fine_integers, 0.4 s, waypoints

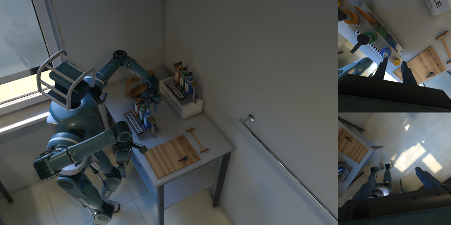R 361 -317 518, 0 0 -100, 0 -100 0, 110. L 366 322 208, -2 -4 -100, 94 -33 -1, 37. Base. Camera 612 -1075 1640, -7 69 -72, 99 11 1
36144,-31654,51781,31410,-1,0,11000,36620,32228,20824,25473,18108,-610,3684,0,0,0

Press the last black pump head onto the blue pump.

36158,-31659,51758,31418,-2,5,11000,44244,24681,17140,17205,25499,-760,3681,-7,2,0
